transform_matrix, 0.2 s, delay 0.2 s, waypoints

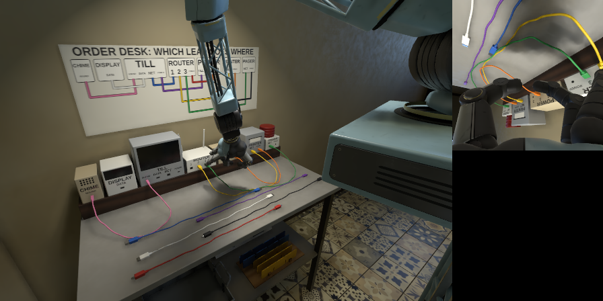R 652 -58 934, 26 -40 -88, 89 46 6, 19, tips 0 -22 158, 30 125 157, 0 20 160, -30 125 157. Base. Camera 67 530 1366, 68 -62 -40, -68 -73 -2
matrix: -0.380 0.887 0.263 0.652 0.795 0.459 -0.398 -0.058 -0.473 0.058 -0.879 0.934; gripper: 0.019; thumb: 0.000 -0.022 0.158; index: 0.030 0.125 0.157; middle: 0.000 0.020 0.160; ring: -0.030 0.125 0.157
base: 0.000 0.000 0.000

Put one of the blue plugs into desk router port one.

matrix: -0.136 0.981 0.138 0.626 0.869 0.185 -0.459 -0.080 -0.476 0.057 -0.878 0.930; thumb: 0.000 -0.023 0.158; ring: -0.030 0.125 0.156
